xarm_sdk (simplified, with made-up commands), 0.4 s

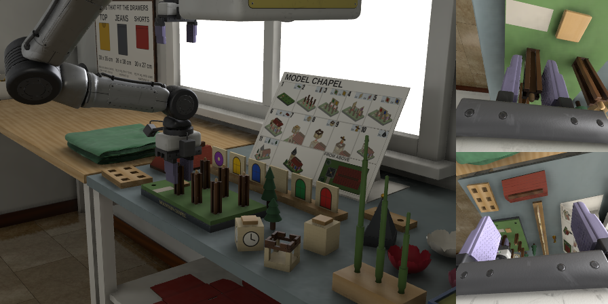R 640 -200 359, 0 0 -100, 0 -100 0, 94. L 271 35 70, 0 1 -100, -1 -100 -1, 28. Base. Camera -781 705 459, 76 -59 -26, -61 -79 1
right.set_servo_cartesian([639.9, -200.1, 358.5, 179.9, 0.0, 0.0])
right.set_gripper_position(850)
left.set_servo_cartesian([271.1, 34.7, 70.5, -179.6, 0.2, -0.4])
left.set_gripper_position(250)
base.move(0.0, 0.0, 0.0)

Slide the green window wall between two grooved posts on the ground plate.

right.set_servo_cartesian([639.5, -200.2, 358.3, 180.0, 0.0, 0.0])
left.set_servo_cartesian([268.2, 29.5, 130.8, -179.7, 0.4, -0.4])
base.move(-0.2, 0.0, 0.0)
